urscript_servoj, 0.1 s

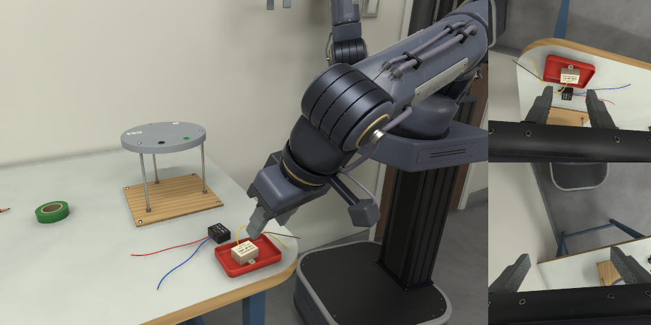R joints -63 12 -32 82 -11 98 30, 363 -104 1226, 0 0 -100, 0 100 0, 110. L joints 46 57 34 47 -17 75 -94, 589 443 901, 18 -46 -87, 93 37 0, 45. Torso joints 522. Camera 742 838 1172, -26 -89 -38, -96 29 -1
servoj([-1.0938, 0.2051, -0.5663, 1.4308, -0.1940, 1.7136, 0.5167]) # right
rq_move(0) # right
servoj([0.7980, 0.9970, 0.5927, 0.8242, -0.2923, 1.3065, -1.6378]) # left
rq_move(151) # left
set_torso([0.522])

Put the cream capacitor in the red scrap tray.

halt
